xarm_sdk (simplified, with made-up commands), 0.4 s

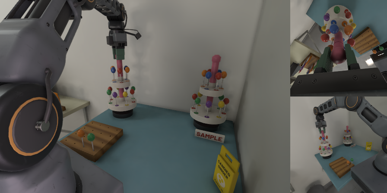R 566 247 307, 0 0 -100, -45 -89 0, 31. Base. Camera 20 -264 385, 78 52 -36, 55 -84 -1
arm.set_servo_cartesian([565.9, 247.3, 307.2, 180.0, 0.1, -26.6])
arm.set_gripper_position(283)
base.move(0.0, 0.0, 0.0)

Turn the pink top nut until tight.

arm.set_servo_cartesian([566.0, 247.6, 307.1, 180.0, 0.1, -76.7])
arm.set_gripper_position(183)
